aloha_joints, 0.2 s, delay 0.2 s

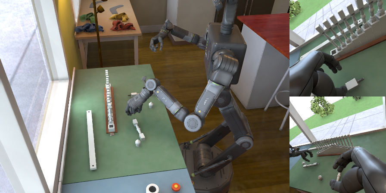R joints 0 52 16 105 111 -76 13, 372 -295 1077, -22 84 -50, 97 25 0, 24, tips 15 27 124, 24 66 125, 6 66 125, -10 40 66, -22 39 59. L joints 21 21 -27 110 2 -93 54, 475 195 900, 3 -7 -100, -91 -42 1, 39, tips 15 -20 124, 23 -74 126, 7 -74 125, -10 -40 66, -22 -39 60. Torso joints 376. Base. Camera 288 1373 1893, 9 -80 -59, -99 -10 0
[0.361, 0.368, -0.470, 1.914, 0.027, -1.615, 0.943, 0.41, 0.015, -0.020, 0.124, 0.023, -0.074, 0.126, 0.007, -0.074, 0.125, -0.010, -0.040, 0.066, -0.022, -0.039, 0.060, 0.009, 0.900, 0.286, 1.828, 1.931, -1.319, 0.235, 0.25, 0.015, 0.027, 0.124, 0.024, 0.066, 0.125, 0.006, 0.066, 0.125, -0.010, 0.040, 0.066, -0.022, 0.039, 0.059, 0.376, 0.000, 0.000, 0.000]

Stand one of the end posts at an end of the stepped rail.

[0.365, 0.333, -0.571, 1.808, -0.100, -1.622, 0.953, 0.41, 0.015, -0.020, 0.124, 0.023, -0.074, 0.126, 0.007, -0.074, 0.125, -0.010, -0.040, 0.066, -0.021, -0.039, 0.059, 0.009, 0.900, 0.286, 1.829, 1.930, -1.318, 0.236, 0.25, 0.016, 0.027, 0.124, 0.024, 0.067, 0.125, 0.006, 0.067, 0.125, -0.010, 0.040, 0.066, -0.021, 0.039, 0.058, 0.376, 0.000, 0.000, 0.000]
